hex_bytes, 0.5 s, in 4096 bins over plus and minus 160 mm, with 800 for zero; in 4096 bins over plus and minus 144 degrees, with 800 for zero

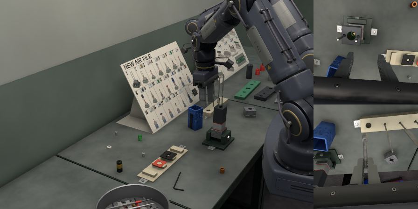R 214 549 1485, 28 93 -22, 56 2 83, 7. L 173 549 1252, 7 100 -5, -56 0 -83, 47. Base. Camera 721, -1 41 91, 100 2 0

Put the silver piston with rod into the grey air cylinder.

47A49E5637F9806802FFFA1ED467EC800800800936800800800
